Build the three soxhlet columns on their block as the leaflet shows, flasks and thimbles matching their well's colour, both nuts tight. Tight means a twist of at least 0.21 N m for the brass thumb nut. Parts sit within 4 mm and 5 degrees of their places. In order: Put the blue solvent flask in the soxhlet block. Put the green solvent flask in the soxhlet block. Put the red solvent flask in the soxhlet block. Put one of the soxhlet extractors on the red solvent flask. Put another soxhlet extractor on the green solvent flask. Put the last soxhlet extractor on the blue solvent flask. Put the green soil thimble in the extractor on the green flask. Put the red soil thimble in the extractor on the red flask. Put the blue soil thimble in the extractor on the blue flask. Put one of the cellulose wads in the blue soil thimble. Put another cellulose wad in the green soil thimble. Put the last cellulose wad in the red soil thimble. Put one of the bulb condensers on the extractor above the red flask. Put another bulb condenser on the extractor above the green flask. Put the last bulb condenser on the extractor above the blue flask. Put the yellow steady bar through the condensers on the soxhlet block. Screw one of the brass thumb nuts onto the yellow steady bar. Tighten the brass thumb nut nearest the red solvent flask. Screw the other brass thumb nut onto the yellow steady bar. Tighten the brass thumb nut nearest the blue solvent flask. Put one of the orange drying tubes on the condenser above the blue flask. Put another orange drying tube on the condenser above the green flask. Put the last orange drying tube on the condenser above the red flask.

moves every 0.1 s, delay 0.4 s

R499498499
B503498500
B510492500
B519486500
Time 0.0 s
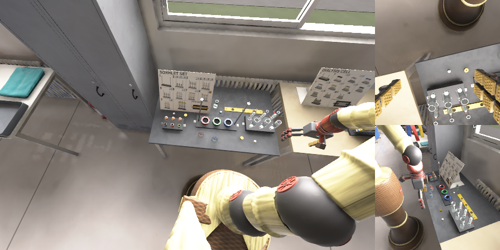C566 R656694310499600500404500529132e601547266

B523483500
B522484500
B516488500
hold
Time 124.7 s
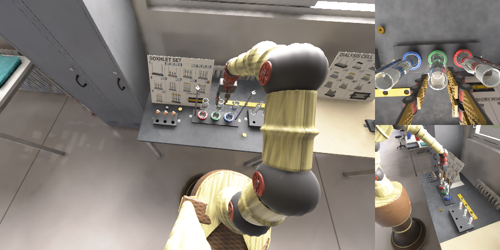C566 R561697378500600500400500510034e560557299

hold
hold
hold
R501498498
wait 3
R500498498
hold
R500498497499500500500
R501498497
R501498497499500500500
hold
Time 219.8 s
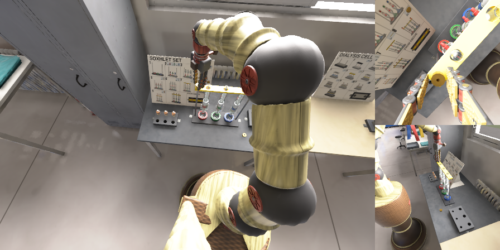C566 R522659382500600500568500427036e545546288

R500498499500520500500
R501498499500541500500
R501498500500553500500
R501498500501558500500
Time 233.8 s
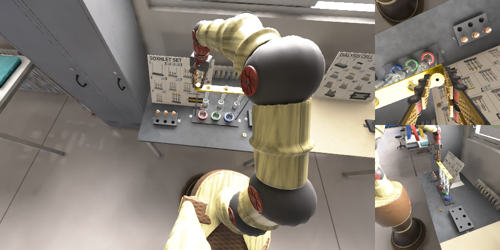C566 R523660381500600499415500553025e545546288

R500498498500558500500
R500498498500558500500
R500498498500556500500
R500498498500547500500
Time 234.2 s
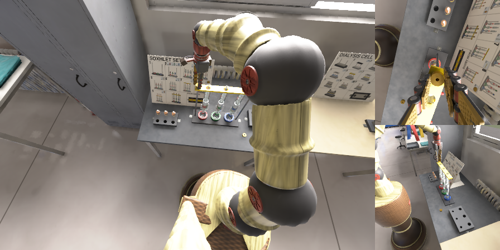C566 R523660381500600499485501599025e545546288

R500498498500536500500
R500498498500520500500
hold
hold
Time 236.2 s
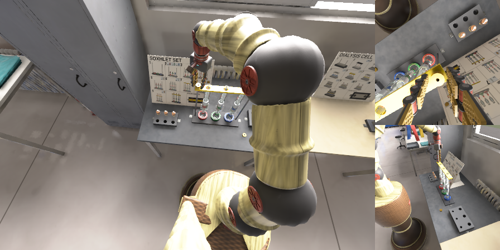C566 R523660381500600500413500549036e545546288

R501498498500442500500
R501498499500442500500
R500498499500442500500
R500499499500442500500
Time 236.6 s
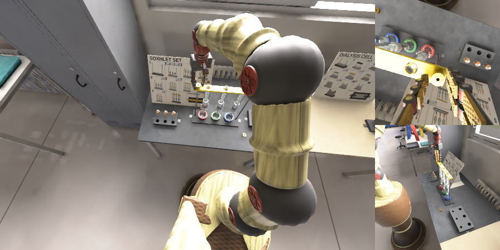C566 R523660381500600500406500465036e545546288

R500499498500442500500
R501498498501442500500
R501498498501442500500
R501498498500442500480
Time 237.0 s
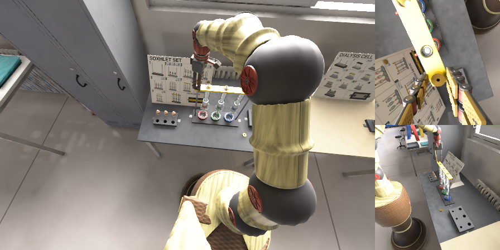C566 R523660382500600499467499406036e545546288

R500498498500442500500
R500498499500444500500
R500498498500453500500
R501498498500467500500
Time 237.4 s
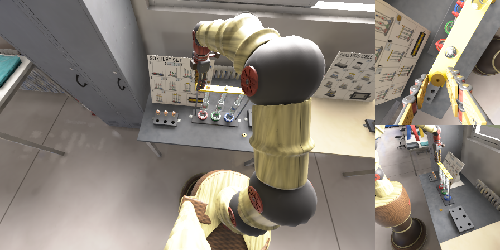C566 R523660381500600500550500414036e545546288

R501498498500494500500
R501498498500520500500
R501498498500541500500
R501498498500553500500
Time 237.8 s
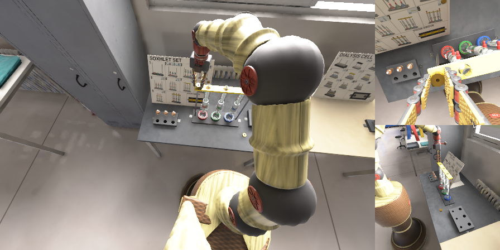C566 R522660381500600500597500476026e545546288

R501498498500558500500
R501498498500558500500
R501498498500558500500
R501498498500559500500
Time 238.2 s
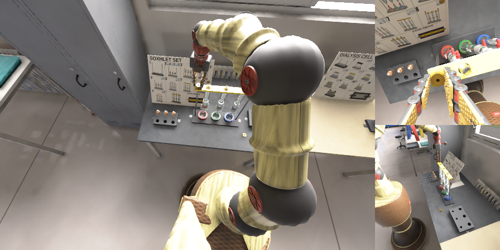C566 R522660381500600500590500457025e545546288

R501498498500559500500
R501498499500558500500
R501498499500558500500
R501498499501559500500
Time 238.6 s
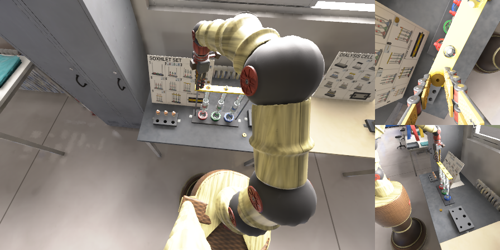C566 R523660381500600499526499403025e545546288

R501498499501559500500
R501498499501558500500
R501498499500558500500
R501498499500559500500
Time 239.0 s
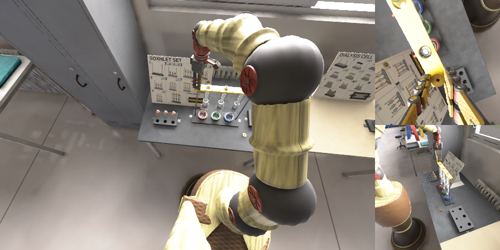C566 R523660381500600499443499418025e545546288

R501498499501559500500
R501498499501558500500
R501498499501558500500
R501498499500559500500
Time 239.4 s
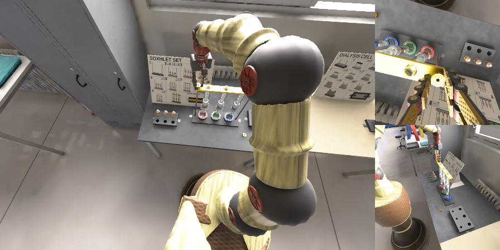C566 R523660381500600499400500491025e545547288

R501498499500559500500
R501498499501557500500
R501498499501547500500
R501498499500535500500
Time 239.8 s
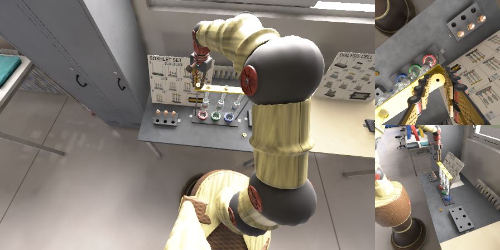C566 R523660381500600499430500571025e545546288

R501498499500520500500
hold
hold
hold
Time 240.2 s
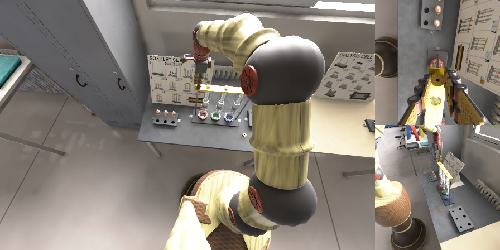C566 R523660381500600500502500600025e545546288

R501498499501516500500
R501498499501531500500
R502498499500537500500
R502498498500538500500
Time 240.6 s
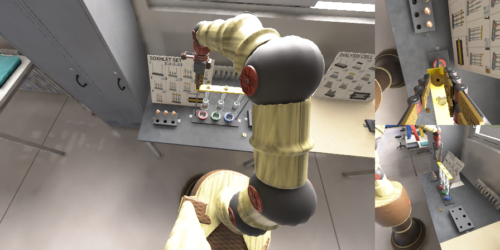C566 R523660381500600499520501598025e545546288

R502498498500538500500
R501498497500536500500
R500498499500486500500
hold
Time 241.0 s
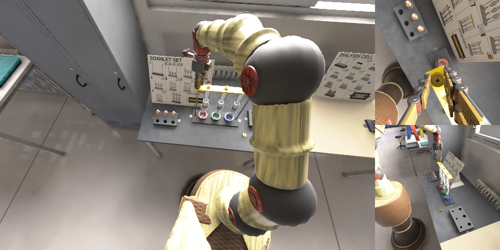C566 R523660381499600500553501585026e545546288

R500498500
hold
hold
R499498500501508500500
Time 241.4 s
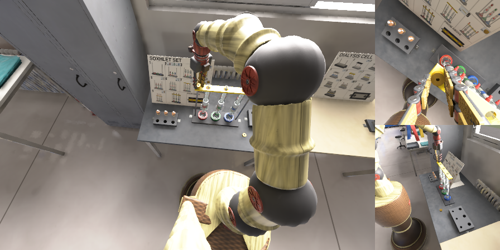C566 R523660381499600499574501567026e545546288

R499498500501517500500
R500498500501522501500
R500498500501522501514
R500498500501514500512
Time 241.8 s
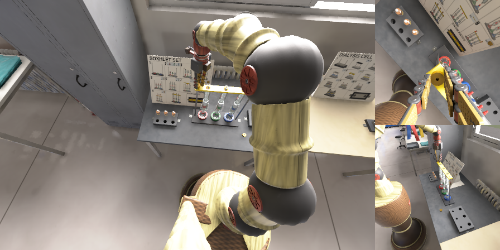C566 R522660381500600499566501575025e545547289

hold
hold
hold
hold
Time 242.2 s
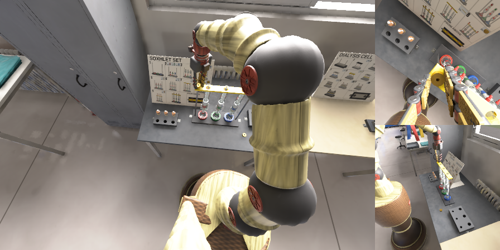C566 R522660381499600499584501555026e545546288

hold
hold
hold
R502486497
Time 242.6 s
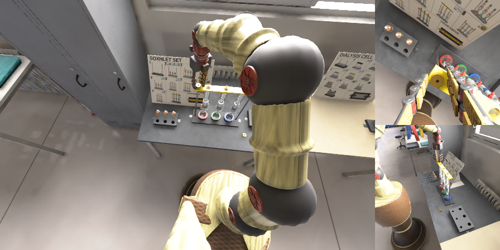C566 R522660381500600500586500551038e545546288

R504475495
R511473487500496501500
R519480477500492500520
R528489470500486500500
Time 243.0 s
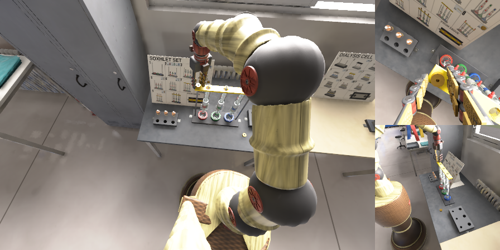C566 R522660381500600500586500551038e545546288

R533497465500480500500
R537505464499477500500
R538510467500476499500
R537519471500476499500
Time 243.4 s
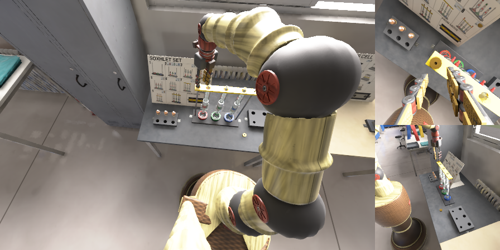C566 R528650375499600501582500558038e548541280

R535526474500476499500
R533532478499477499500
R532535481499477499500
R531537483500477499500
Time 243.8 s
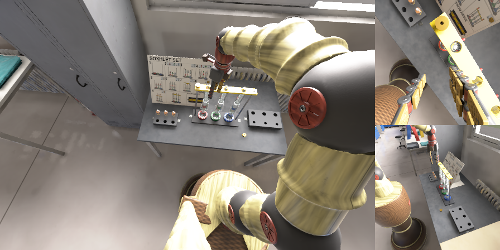C566 R543654361499600501557500582052e554537269

R531537483501477499500
R532536485501476499500
R533536486500476499500
R533537488500477499500
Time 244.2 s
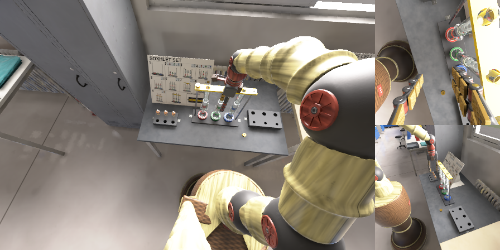C566 R557669353499600500525501597058e558537267

R533537490500477499500
R533537491501477499500
R534537492501477499500
R534537493501476499500
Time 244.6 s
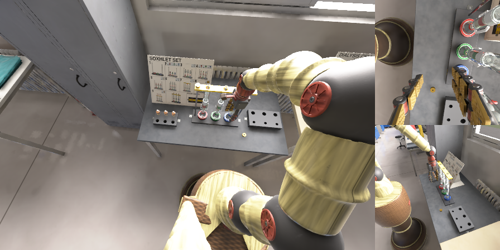C566 R571686347499600500490500600058e562541272

R535537494501476499500
R535537496501477499500
R535537497501477499500
R534537498501477499500
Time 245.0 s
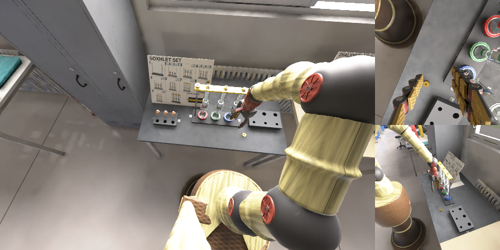C566 R585702343499600500457500590058e569548281

R533537499500477499500
R530536500500479499500
R525534501501483499500
R515528500501490499500
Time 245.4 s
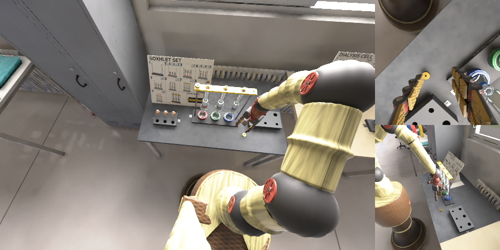C566 R599719342499600500428499569058e580558290

R507521500
R502511500
hold
hold
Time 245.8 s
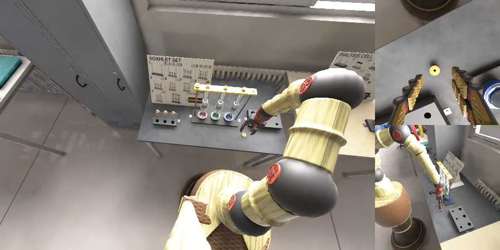C566 R611735342498600499412499547058e590571298

hold
hold
hold
R499499500
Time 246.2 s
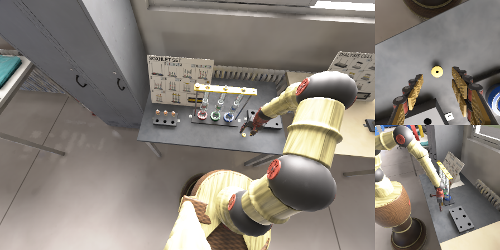C566 R612740342499600500411499546058e592576301

R499499500
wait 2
R500511498500500500486
R500522498
R500525498
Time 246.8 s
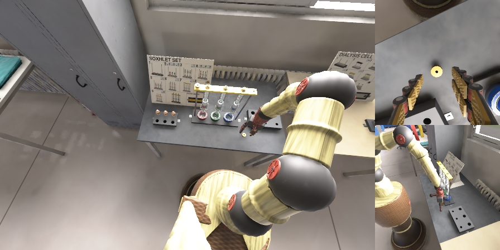C566 R612740342499600500411499546058e592576301

R501518500501501499500
R500509498
hold
hold
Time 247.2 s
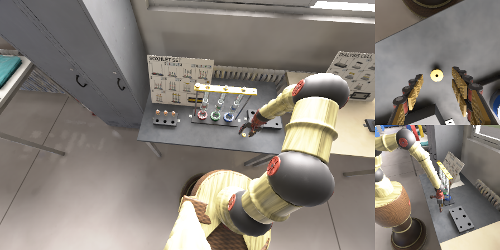C566 R612746342499600499411499546058e593580303

R500499499500500500471
hold
hold
hold
